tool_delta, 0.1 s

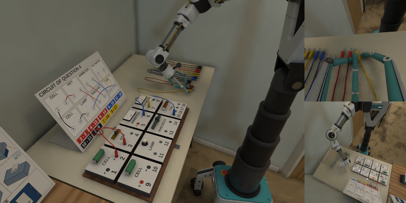R 214 704 1057, 71 71 -2, -54 53 -65, 20, tips 0 -2 198, 23 13 200, 18 -10 178. Base. Camera 711, 0 60 80, 100 0 0

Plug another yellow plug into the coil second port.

R500500501500500500481t500500499i484490495m500500500 B500500500
